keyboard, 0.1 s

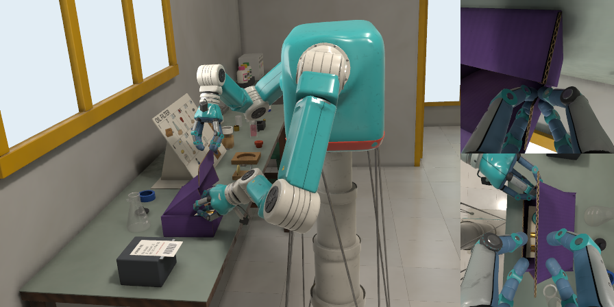R -108 451 1459, -14 92 -37, -62 22 75, 36, tips 0 -25 123, 25 0 123, 0 25 123, -24 0 123. L -135 596 1339, -75 46 48, 7 77 -63, 5, tips 0 10 123, 8 0 123, 0 -8 123, -11 0 123. Base. Camera 685, -3 31 95, 100 8 0

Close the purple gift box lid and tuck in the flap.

R> a1 s1 l1 L> x5 middle -1 0 1
